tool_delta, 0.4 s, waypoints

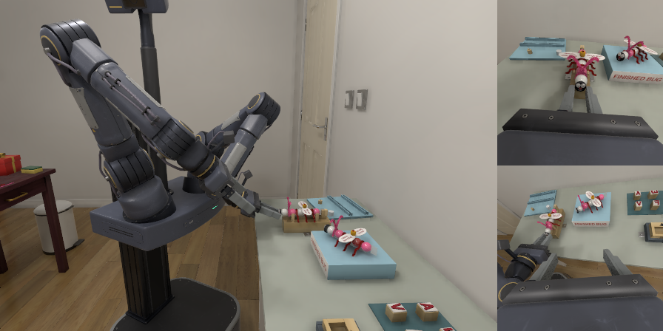R -12 244 615, 66 70 27, 24 15 -96, 89. L 92 381 815, 91 41 2, 2 1 -100, 21. Base. Camera 442, 0 25 97, 100 0 0

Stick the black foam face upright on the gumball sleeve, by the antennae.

R500500500500500500500 L498500496500500500498 B500500500
